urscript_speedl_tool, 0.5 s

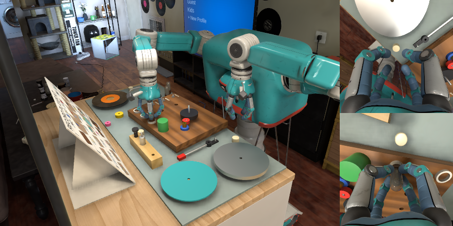R -100 509 897, -2 100 -2, -5 2 100, 17, tips 0 -15 123, 15 0 123, 0 16 124, -15 0 122. L 191 446 765, -1 100 0, -81 0 -59, 31, tips 0 23 123, 22 0 123, 0 -22 123, -23 0 123. Base. Camera 584, -3 49 87, 100 6 0

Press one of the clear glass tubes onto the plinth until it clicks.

speedl(in_tool([-0.002, 0.000, -0.002, 0.00, 0.00, 0.00]), a=5) # right
rq_move(206) # right
set_thumb([0.000, -0.008, -0.001]) # right
set_index([0.010, 0.000, 0.000]) # right
set_middle([0.000, 0.010, 0.000]) # right
set_ring([-0.009, 0.000, 0.001]) # right
speedl(in_tool([0.000, 0.000, 0.000, 0.00, 0.00, 0.00]), a=5) # left
rq_move(190) # left
set_thumb([0.000, 0.000, 0.000]) # left
set_index([0.000, 0.000, 0.000]) # left
set_middle([0.000, 0.000, 0.000]) # left
set_ring([0.000, 0.000, 0.000]) # left
set_base([0.000, 0.000, 0.000])
